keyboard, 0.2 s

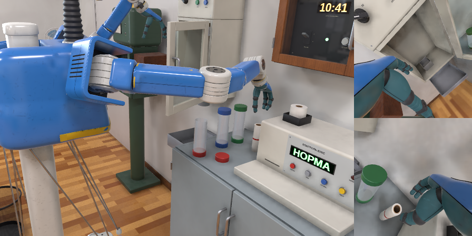R 371 395 1224, 0 100 0, 76 0 65, 53, tips 15 13 124, 21 81 125, 4 81 125. L -110 140 1571, 0 100 0, -86 0 -50, 96, tips 15 12 123, 21 -106 124, 4 -106 125. Base. Camera 1399, 1 35 94, 100 -3 0

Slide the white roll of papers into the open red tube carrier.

R> d2 f14 x1
